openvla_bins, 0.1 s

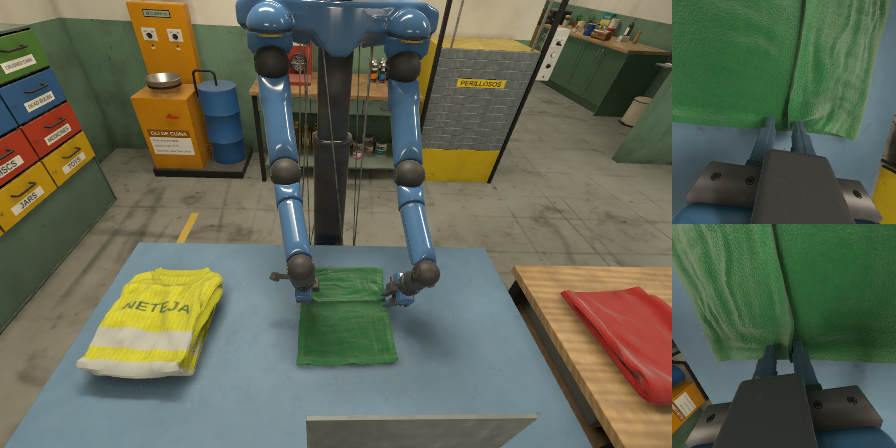R -98 240 1045, -1 54 84, 3 84 -54, 26. L 169 252 1051, -37 51 77, -2 -84 54, 26. Base. Camera 1690, 5 -76 -65

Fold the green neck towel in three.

128 129 125 124 128 128 70 128 128 125 123 130 126 71 128 128 128
